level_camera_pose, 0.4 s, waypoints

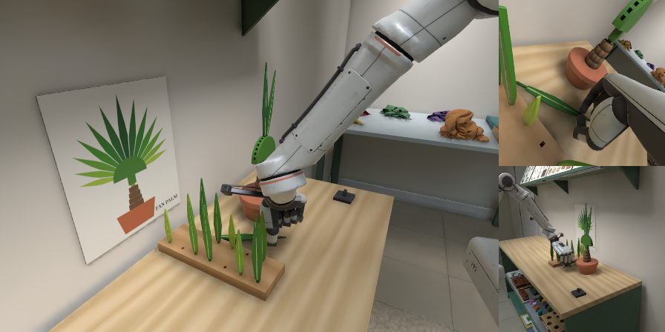R 60 497 641, -1 100 0, 19 0 98, 0, tips 24 51 155, 26 78 157, 9 62 95, -14 59 84, -31 58 76. Base. Camera 1315, 0 40 91, 100 1 0
R515624410499600500519500598000t500500500i500500500m500500500r500500500l500500500 B500500500

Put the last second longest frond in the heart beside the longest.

R517612407484598491544515589000t500504498i500497498m500501499l501499500
